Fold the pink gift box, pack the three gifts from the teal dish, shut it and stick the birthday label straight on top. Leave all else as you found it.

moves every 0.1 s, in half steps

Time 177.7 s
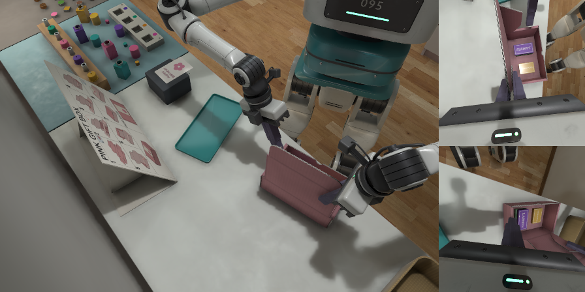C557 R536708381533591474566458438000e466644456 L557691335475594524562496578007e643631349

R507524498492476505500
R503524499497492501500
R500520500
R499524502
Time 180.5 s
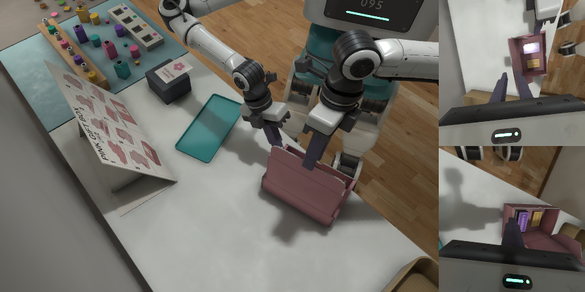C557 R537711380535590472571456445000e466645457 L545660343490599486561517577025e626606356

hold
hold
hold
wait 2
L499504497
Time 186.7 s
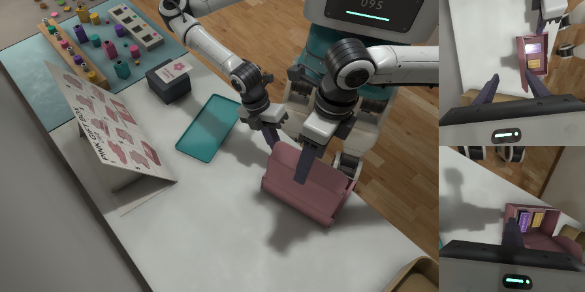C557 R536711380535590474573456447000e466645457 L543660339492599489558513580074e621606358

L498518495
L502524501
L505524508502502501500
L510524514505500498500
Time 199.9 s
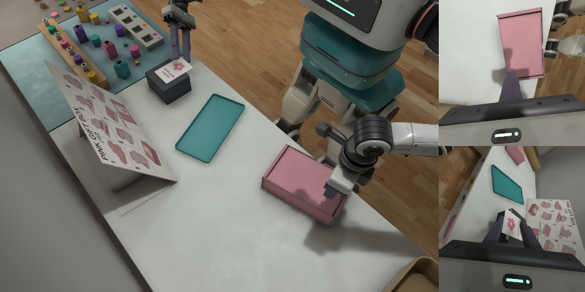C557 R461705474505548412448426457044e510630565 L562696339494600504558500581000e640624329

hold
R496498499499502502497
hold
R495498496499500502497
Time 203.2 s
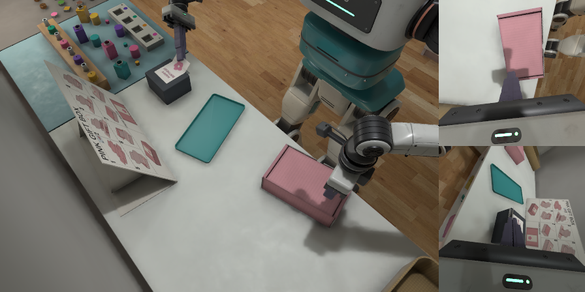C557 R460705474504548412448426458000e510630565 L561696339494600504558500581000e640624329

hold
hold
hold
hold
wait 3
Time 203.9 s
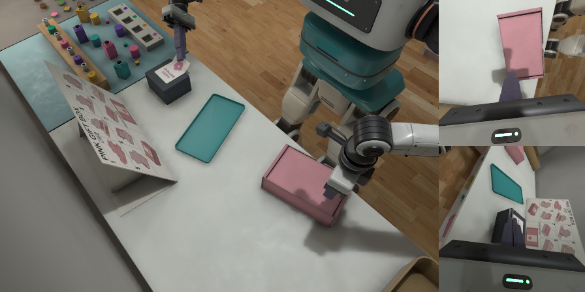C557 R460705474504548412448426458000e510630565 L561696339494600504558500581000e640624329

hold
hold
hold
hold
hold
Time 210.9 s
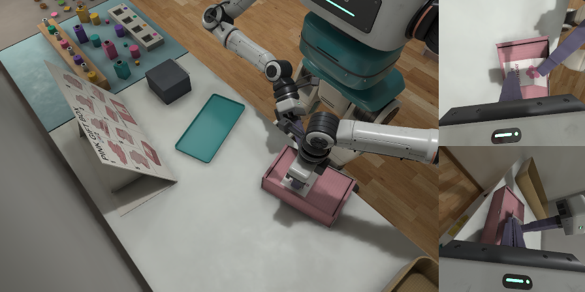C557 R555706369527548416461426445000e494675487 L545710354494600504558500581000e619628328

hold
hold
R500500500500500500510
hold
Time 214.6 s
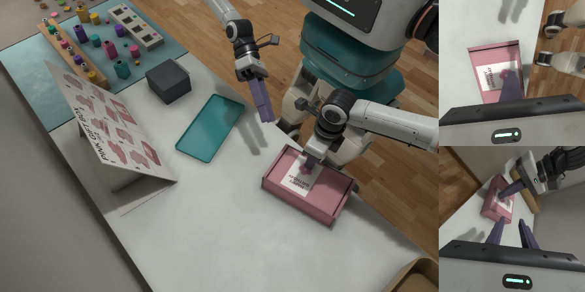C557 R528688392527547416461426445039e480648517 L556711369494600503558501581000e623628328

hold
hold
L501502503
R498500499500500500508 L502490501503500499511
R500498500 L508472495
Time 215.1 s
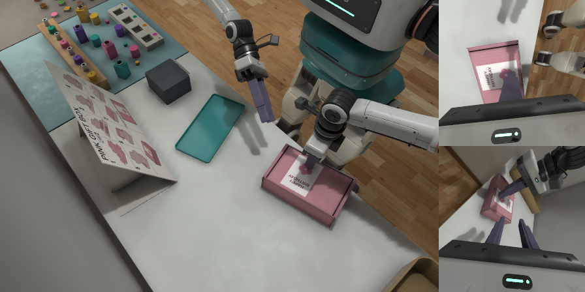C557 R528688391527547416461426445039e480648517 L557709369494600504558500581001e623628328

R500496500500500500530 L516458485500500500540
R500494500 L531454467500500500532
R500490500500500500533 L547454453500500500540
R500488500 L556456444500500500539
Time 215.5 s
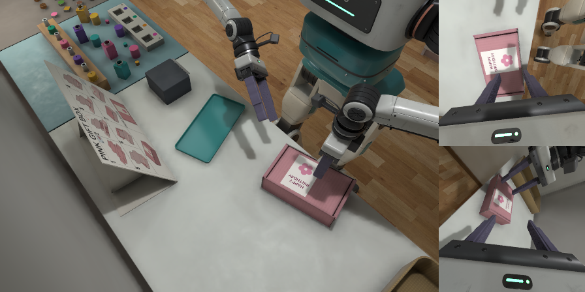C557 R528686391527547416461426445096e480648517 L565699361494600504558500581074e635625328

R500486500500500500529 L562460440500500500540
R500488500 L560462441501500498533
R500490500500500500511 L553466447501500498525
R500492500 L540476459
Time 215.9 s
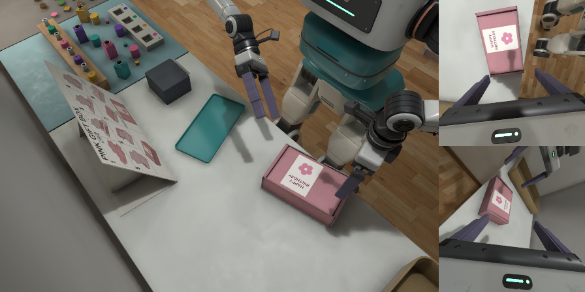C557 R528683391527547416461426445128e480646517 L578691349493600505558500581127e655625333

R500494500 L527484473
L513492488
hold
hold
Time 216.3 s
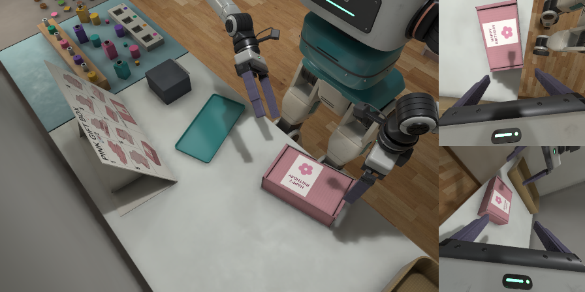C557 R528683391527547416461426445128e480646517 L580690347494600504558500581127e659625335

hold
hold
hold
hold
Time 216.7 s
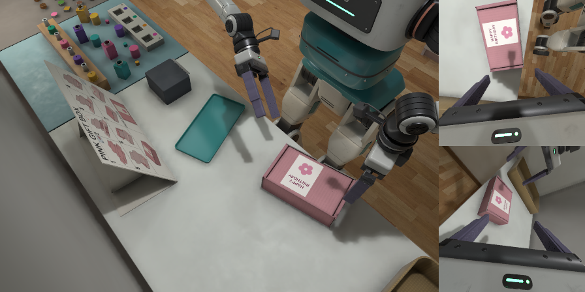C557 R528683391527547416461426445128e480646517 L580690347494600504558500581127e659625335

hold
hold
hold
hold
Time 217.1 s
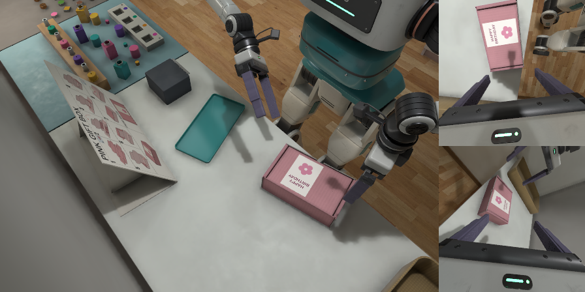C557 R528683392527547416461426445128e480646517 L580690347494600504558500581127e659625335

done
